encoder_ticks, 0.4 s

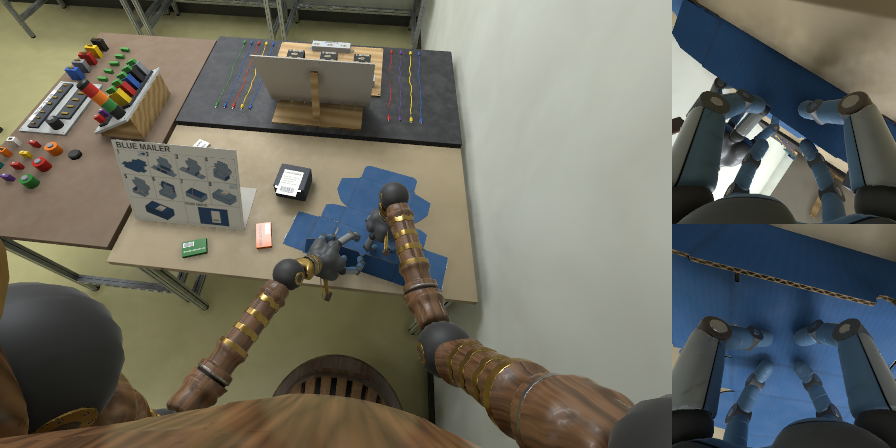R joints -20 15 4 74 -1 -89 -30, 623 -70 15, 1 -1 -100, 68 73 0, 47, tips 0 -33 173, 33 0 173, 0 33 174, -34 -1 174. L joints -36 -21 15 104 29 -35 -30, 541 40 80, 62 -49 -61, -48 37 -79, 66, tips 0 39 177, 47 0 179, 0 -47 179, -47 0 179. Torso joints 572. Base. Camera 96 12 1020, 49 8 -87, 16 -99 0
1817,2219,2088,2887,2033,1041,1704,47,0,-33,173,33,0,173,0,33,174,-34,-1,174,1643,1808,2216,3235,2376,1648,1709,66,0,39,177,47,0,179,0,-47,179,-47,0,179,572,0,0,2048

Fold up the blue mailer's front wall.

1817,2216,2089,2870,2036,1060,1703,71,0,-46,179,45,0,178,0,45,178,-45,0,178,1594,1826,2301,3217,2498,1606,1575,78,0,51,181,48,0,179,0,-47,179,-47,0,179,571,0,0,2048
